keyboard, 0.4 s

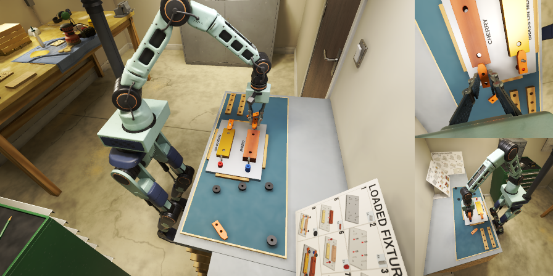R 165 690 767, 0 100 0, -97 0 25, 23. Base. Camera 786, -6 72 69, 100 8 0

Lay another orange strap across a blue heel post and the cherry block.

> f10 x8
